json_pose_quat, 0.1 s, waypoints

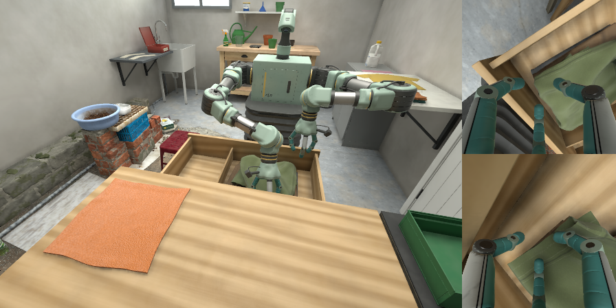R 613 22 757, 40 8 -91, -90 -19 -40, 55, tips 0 -36 147, 31 18 146, -31 18 146. L 369 140 844, 8 0 -100, 100 0 8, 55, tips 0 35 147, 31 -18 147, -31 -18 147. Base. Camera 1196 18 1358, -80 -19 -57, -24 97 1
{"right": {"position": [0.613, 0.022, 0.757], "rotation": [0.160, -0.759, 0.617, -0.130], "gripper": 0.055, "thumb": [0.000, -0.036, 0.147], "index": [0.031, 0.018, 0.146], "middle": [-0.031, 0.018, 0.146]}, "left": {"position": [0.369, 0.140, 0.844], "rotation": [0.030, 0.708, 0.705, 0.028], "gripper": 0.055, "thumb": [0.000, 0.035, 0.147], "index": [0.031, -0.018, 0.147], "middle": [-0.031, -0.018, 0.147]}, "base": [0.000, 0.000, 0.000]}

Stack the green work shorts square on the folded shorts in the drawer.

{"right": {"position": [0.614, 0.021, 0.756], "rotation": [0.160, -0.758, 0.619, -0.130], "gripper": 0.056, "thumb": [0.000, -0.035, 0.147], "index": [0.030, 0.018, 0.146], "middle": [-0.033, 0.019, 0.147]}, "left": {"position": [0.367, 0.144, 0.846], "rotation": [0.028, 0.708, 0.705, 0.028], "thumb": [0.000, 0.036, 0.147], "index": [0.031, -0.018, 0.146], "middle": [-0.030, -0.019, 0.147]}}
